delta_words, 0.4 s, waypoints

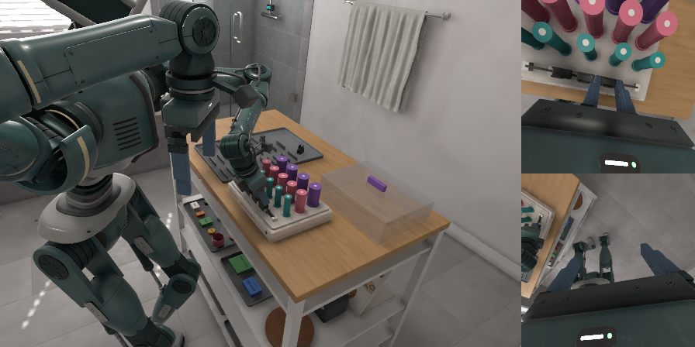R -89 283 463, 0 100 0, -18 0 -98, 110. L 32 576 782, 37 90 21, 49 0 -87, 26. Base. Camera 662, 2 53 85, 100 -5 0

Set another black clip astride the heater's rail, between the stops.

R right 0 L right 1 up 7 away 1 B500500500
